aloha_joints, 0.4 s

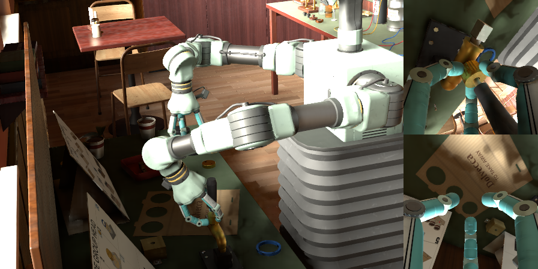R joints 92 41 -81 112 -128 123 117, 456 -185 230, 0 0 -100, -2 100 0, 36, tips 0 -26 146, 22 13 147, -22 13 146. L joints 96 16 -119 74 -83 101 -103, 461 99 119, -50 -2 -87, -42 -87 25, 26, tips 0 21 145, 15 -10 144, -20 -10 146. Torso joints 385. Base. Camera 787 1545 952, -20 -91 -37, -97 24 -7
[1.680, 0.280, -2.076, 1.297, -1.451, 1.771, -1.804, 0.18, 0.000, 0.021, 0.145, 0.015, -0.010, 0.144, -0.020, -0.010, 0.146, 1.599, 0.717, -1.409, 1.950, -2.230, 2.148, 2.050, 0.25, 0.000, -0.026, 0.146, 0.022, 0.013, 0.147, -0.022, 0.013, 0.146, 0.385, 0.000, 0.000, 0.000]

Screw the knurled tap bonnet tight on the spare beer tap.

[1.712, 0.161, -2.149, 1.248, -1.519, 1.862, -2.116, 0.08, -0.001, -0.004, 0.131, -0.011, 0.007, 0.125, 0.014, 0.008, 0.120, 1.598, 0.717, -1.410, 1.948, -2.230, 2.147, 2.048, 0.25, 0.000, -0.026, 0.146, 0.022, 0.013, 0.147, -0.023, 0.013, 0.146, 0.385, 0.000, 0.000, 0.000]
